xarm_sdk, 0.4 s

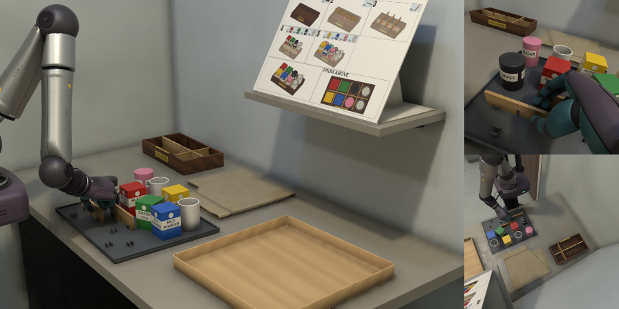R 315 -99 48, 14 47 -87, 99 -3 14, 17, tips 15 31 124, 24 62 125, 7 63 125, -10 40 66, -22 39 59. Base. Camera -342 -1607 717, 56 77 -32, 81 -59 -2
arm.set_servo_cartesian([314.8, -99.1, 47.6, 170.9, -27.7, 92.6])
arm.set_gripper_position(152)
arm.move_thumb(15.0, 30.6, 124.0)
arm.move_index(24.1, 62.4, 125.4)
arm.move_middle(6.6, 63.1, 125.0)
arm.move_ring(-9.6, 39.8, 66.1)
arm.move_little(-21.6, 38.7, 59.4)
base.move(0.0, 0.0, 0.0)

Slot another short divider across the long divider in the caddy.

arm.set_servo_cartesian([314.5, -98.9, 45.2, 170.8, -27.6, 92.6])
arm.set_gripper_position(83)
arm.move_thumb(15.0, 34.6, 124.0)
arm.move_index(24.1, 57.4, 125.4)
arm.move_middle(6.6, 59.1, 125.0)
arm.move_little(-21.4, 38.9, 59.3)
base.move(-0.1, -0.2, 0.0)
